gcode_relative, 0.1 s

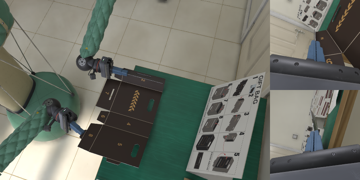R 598 -264 867, 91 -39 16, -2 -42 -91, 1. L 701 64 867, 100 -3 -1, -1 -18 -98, 1. Base. Camera 946 -470 1969, -14 38 -91, 96 27 -4

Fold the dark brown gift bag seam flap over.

T1 G91 G1 X0.4 Y10.2 Z14.5 A-7.1 B0.4 C-0.1 S0.0
T2 G91 G1 X0.1 Y3.2 Z1.7 A-7.7 B0.3 C0.0 S0.0
